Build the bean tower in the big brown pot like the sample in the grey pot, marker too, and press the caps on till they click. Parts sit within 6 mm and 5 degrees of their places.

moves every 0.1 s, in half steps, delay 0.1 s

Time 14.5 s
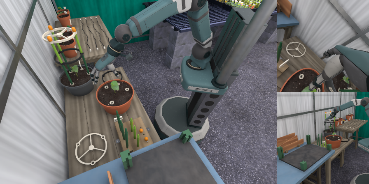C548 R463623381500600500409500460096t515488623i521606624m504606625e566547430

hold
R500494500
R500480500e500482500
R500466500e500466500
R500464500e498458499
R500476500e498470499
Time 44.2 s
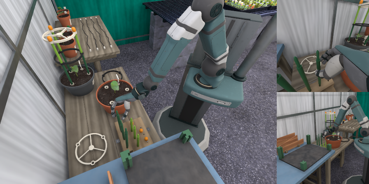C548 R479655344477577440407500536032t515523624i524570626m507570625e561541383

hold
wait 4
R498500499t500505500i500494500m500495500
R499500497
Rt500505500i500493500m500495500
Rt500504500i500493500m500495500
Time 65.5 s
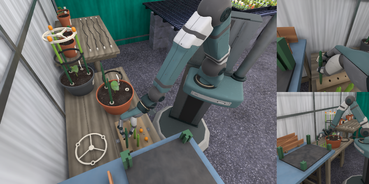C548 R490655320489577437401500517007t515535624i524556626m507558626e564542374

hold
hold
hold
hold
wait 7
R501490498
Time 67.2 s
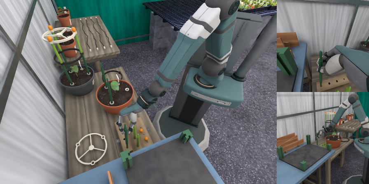C548 R490645320489577437401500517007t515535624i524556625m506558626e570538378

R494438534500506500500
R485444562500512500500
R483446587500518500500
R481450600502520501500
R484452607503522499500t501511497m500493497
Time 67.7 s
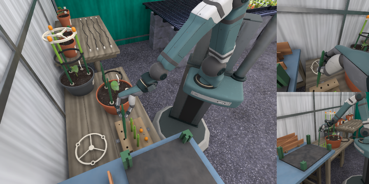C548 R487630334483577438404500527007t515535624i524556625m506558626e582532387

R487456609503522499500t501512496
R493458611503522499500t501513495i499495498m499492496
R501464614503522499500t501513496
R506472617503524499500
R508480621503526499500
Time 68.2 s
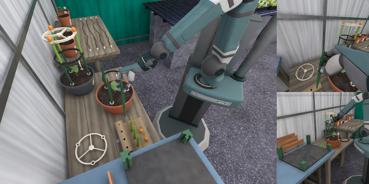C548 R486619362471578444411499545006t516536624i524556625m506558625e596529396

R507488623503526499500
R505496621503526499500
R500502623503528499500
R497504623503528499500
R494506616503526499500
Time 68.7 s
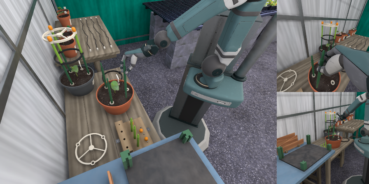C548 R486617391459579454424499565006t516536624i524556625m506558625e605529397

R495508605503524499500
R494512580503518499500
R498518554503512499500
R499526531
R500532514t500513496
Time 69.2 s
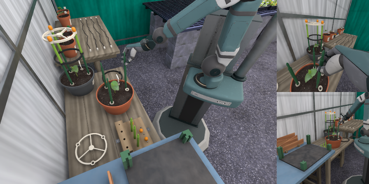C548 R485620411453580462435498576006t516536624i524556625m506558625e601529397

R498530506
R499516502
hold
hold
hold
hold
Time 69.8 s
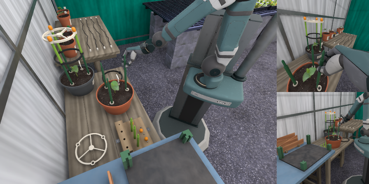C548 R485625412453580462435498576006t515536624i524556625m506558625e597529398

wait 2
R500500500504496498500
R501500498508492498500
R501500498509492497500
R501500498509492497500
Rt499512496
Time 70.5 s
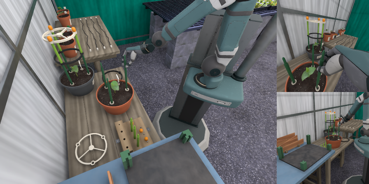C548 R485625412456583465432495573006t515536624i524556625m506558625e597529398

R498500499503498499500
hold
R500500500
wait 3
R500504500501498498500
R498508499
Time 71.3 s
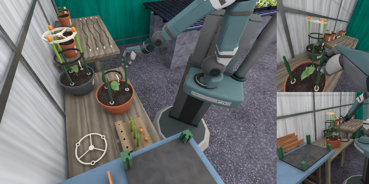C548 R485625412457584465430494571006t515536624i524556625m506558625e597529398

R498514499
R500518500
R500526500
R500536500
R500544500
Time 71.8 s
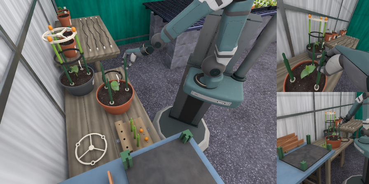C548 R485629412458584466430494571006t515536624i524556625m506558625e593529399

R502548501
R500542500
R500534500
R500520500
hold
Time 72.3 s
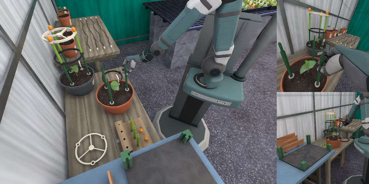C548 R485640412458584466430494571006t515536624i524556625m506558625e584531401

hold
hold
R502498501t500506498i499497499m500496498
R501498503t500499500i500499500m500499500
R502498504t500498500i500502500m500502500
R504496505500502500500t500497500i500504500m500504500
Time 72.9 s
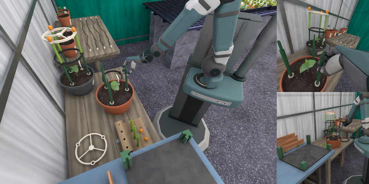C548 R485640412458584466430494571008t515535624i524556625m506558626e583531401

R509490511500504500500t500491500i501511500m500511500
R516484520500506500500t500489500i500512501m500511500
R519482525500506500500t500492500m500507500
R519482525500508500500t500497500m501502500
R512488518i500501500
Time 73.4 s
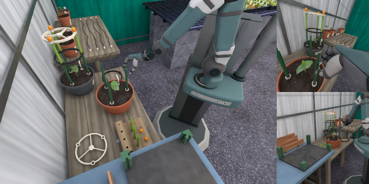C548 R488638416457584467432494573031t515524625i524569626m506570626e588530401

hold
hold
hold
Rt500492500i498504500m498496500
Rt502487501i498508501m498493498
Rt503487501m498493498
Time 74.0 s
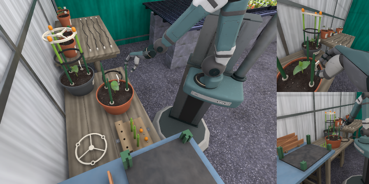C548 R489636418456584468434494575033t515522625i523571626m506569626e590530400

Rt503485500i498508500m499493497
Rt502485499i498508500m500493497
Rt501486498i499508500m500493497
Rt500489499i500507500m500494497
Rt500491499i500507500m500494497
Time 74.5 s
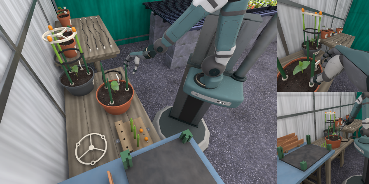C548 R489636418456584468434494575057t518499625i520584627m504557621e590530400

Rt499492498i500507499m500494496
Rt499490497i500507499m501494496
Rt499490497i500505499m501494496
Rt499492497m500494496
R499500502t499492497i500502500m500495496
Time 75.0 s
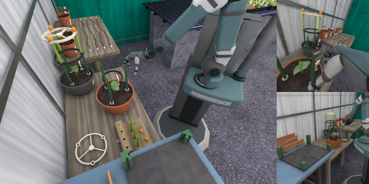C548 R489636418456584468434494575073t517483621i521595626m505548616e590530400

R491508513502500497500t499493496m500495495
R482518527504498493500t500495497m501495495
R467530545511496488500t500496498i500502500m500495495
R457538560517492482500m500495495
R454542568521486480500i500502500m500495495
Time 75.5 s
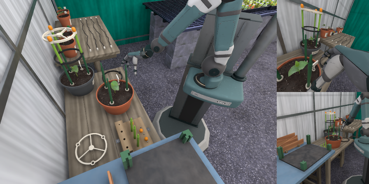C548 R486640423461587471433494574080t516474617i521598626m505539608e584531403

R454542568522482478500i500502500m500496495
R458536563523480479500i500503500m500496495
R462532557524476482500i500504499m500496495
R466530552524474482500i501505499m500497496
R466528547523474484500i501504499m500499497
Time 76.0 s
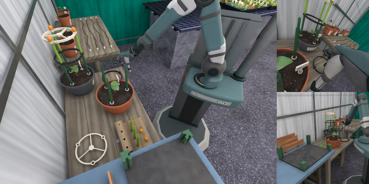C548 R475650439481597484421495561079t516474617i521603625m505532600e567538411

R467528543523474487500m500500498
R471528540524474489500i500503499m500500498
R471526540524472489500i500503499m500500498
R470526538524472489500m500500498
R468528537524472492500m500500498
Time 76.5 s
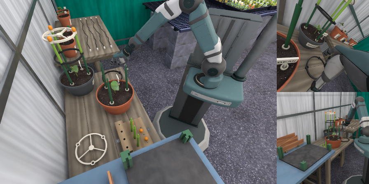C548 R467658451495600502408495539081t516474617i522607624m505531596e556545417

R468530537525472495500m500500498
R468532537527472496500m500500498
R468534537527472496500m500500498
R467538538527474496500m500500498
R464542539528474497500m500500498
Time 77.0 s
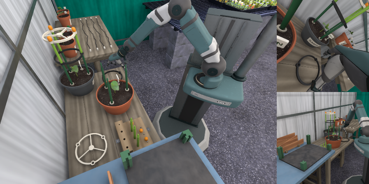C548 R459665461498597524401495513081t516474617i522609623m505531592e547554422

R462550539529474500500m500500498
R462556539531476501500m500500498
R460570538529478503500m500500498
R462580535528480504500m500500498
R476584522522486503500m500501498
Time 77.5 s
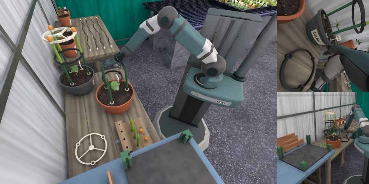C548 R449679472491588547401495490081t516474617i522609623m505531589e537569428

R488578511515490503500m500501498
R496562502m500501498
R498546499m500500498
R501522498m500500498
R501508498m500500498
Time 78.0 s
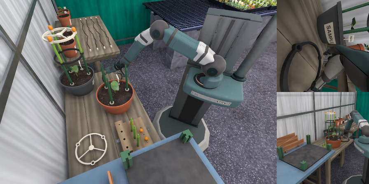C548 R445696476486582556402495482082t516474617i522609623m505532586e530584431

Rm500501498
Rm500501498
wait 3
R500502500504498501500
R500506500511494502500
R501510498515490503500
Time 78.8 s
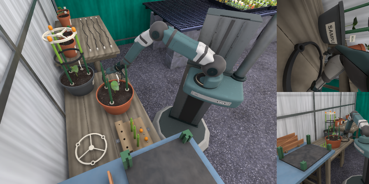C548 R445697476485581556402495481082t516474617i522609623m505533583e530585431

R502516497517490504500
R501524498514492504500
R500532500509494504500
R500530500
R501526498
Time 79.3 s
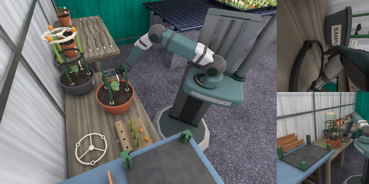C548 R445702476478574564404495473082t516474617i522609623m505533583e528589432

hold
R500506500
Rt501499500
Ri501500500
Rt503496498i501503499
Rt506495498i502503499
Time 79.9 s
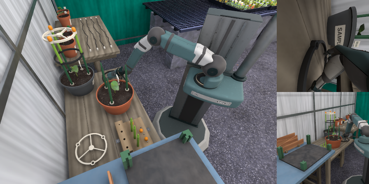C548 R445705476478573565404495473081t515475618i521609623m505533583e528592432

R500502500500500500500t507494497i503503499
Rt507494496i503503499
R499504497t507494496i503503499
Rt506494496i502503499
Rt503496498i501503499
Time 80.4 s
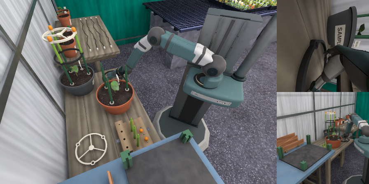C548 R445705476478573565404495473089t519469614i523613621m505533583e528592432

hold
Rt500503502i498503499
Rt502502502i498503499
Rt503501501i498503498
Ri499503498
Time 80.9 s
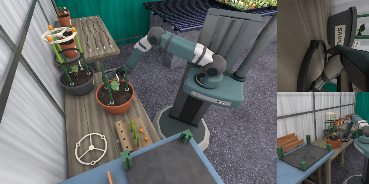C548 R445705476478573565404495473085t517474617i521615620m505533583e528592432

Rt504494497i501505498
Rt505494497i502507497
Rt506494496
Rt506494496i502503498
R496504495494502501500i502505497
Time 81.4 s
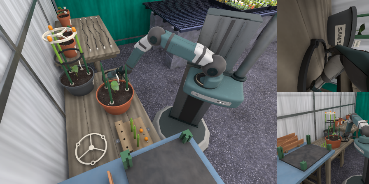C548 R445705476478573565404496473087t519474617i522618618m505533583e528592432

R499502497489506498500t503493495i503507496
R498498499482510498500t501493496
R498498503476516496500t499493496
R498498506472520496500t499494497
R499498504472522496500t498494496i500507496
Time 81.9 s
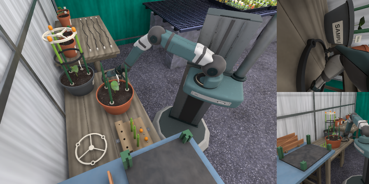C548 R445705476486582556402495482087t517474617i524619618m505533583e528591432

R499498504473522497500t499494496i498507496
R499498504472524498500i497507496
R499498504472526498500t500492495i496505497
R499498504474526499500
R499500504474526502500
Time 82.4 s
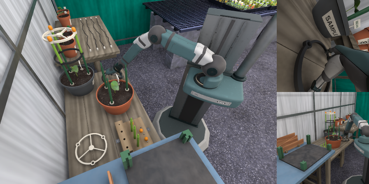C548 R445705476498593536400496504087t516474617i520619618m505533583e529591434

R499500504476528503500
R499500504476528503500
R502500504478528504500
R502500504478528507500
R502498504478530507500
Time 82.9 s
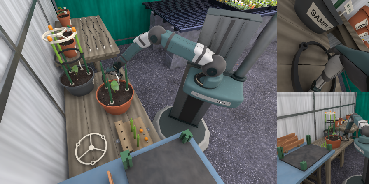C548 R446706477501599515404496529088t515473616i519618618m505533583e529592435

R502500504478530507500
R502500504480528508500
R503500502482526509500t503503502i505503499
R503500502484524509500t504503503
R503500502488518507500t505503502i505503498
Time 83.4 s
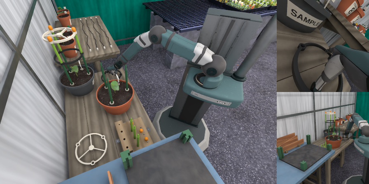C548 R446706477495600497415497553093t517470615i522623615m505533583e530592436

R502500501492512504500i502505497
R502500501496506502500t503499500i500506496
Rt503499500i498506496
Ri496504497
Rt502496498i496503498
